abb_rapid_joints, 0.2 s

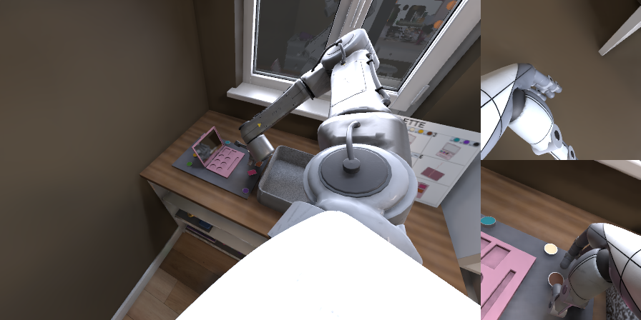R joints 71 83 -111 118 -149 66 -25, 472 -482 831, 26 9 -96, 32 -95 0, 15, tips 16 29 122, 18 73 123, 7 47 80, -10 44 71. L joints -2 69 56 141 -120 90 -52, 451 425 1299, 89 -39 -23, -35 -92 18, 104, tips 9 10 133, 25 -112 135, 6 -113 135, -11 -113 131. Torso joints 754. Base. Head -44 48. Camera 110 -54 1450, 48 -46 -75, -69 -72 0
T_ROB_R: MoveAbsJ [71.2,83.1,-111.1,117.7,-148.7,65.8,-24.7], vmax, fine, tool0;
T_ROB_R: g_MoveTo 15.1;
T_ROB_R: Set_thumb [16.1,28.7,122.1];
T_ROB_R: Set_index [17.6,72.6,123.4];
T_ROB_R: Set_middle [6.7,47.4,80.1];
T_ROB_R: Set_ring [-10.4,43.6,71.0];
T_ROB_L: MoveAbsJ [-1.7,68.9,55.7,140.6,-120.0,89.7,-52.0], vmax, fine, tool0;
T_ROB_L: g_MoveTo 103.7;
T_ROB_L: Set_thumb [8.8,9.9,133.1];
T_ROB_L: Set_index [24.9,-112.5,134.8];
T_ROB_L: Set_middle [6.5,-112.5,135.3];
T_ROB_L: Set_ring [-11.4,-113.3,131.3];
Set_torso [753.7];
Set_base [0.0,0.0,0.0];
Set_head [-43.9,48.3];

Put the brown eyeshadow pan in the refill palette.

T_ROB_R: MoveAbsJ [70.0,81.4,-110.8,116.4,-149.4,65.7,-23.8], vmax, fine, tool0;
T_ROB_R: Set_thumb [15.8,28.6,122.1];
T_ROB_R: Set_index [17.1,72.6,123.3];
T_ROB_R: Set_middle [6.6,47.4,80.2];
T_ROB_R: Set_ring [-10.3,43.6,71.1];
T_ROB_L: MoveAbsJ [-1.7,68.8,55.8,140.7,-120.0,89.7,-52.0], vmax, fine, tool0;
Set_head [-43.8,48.3];
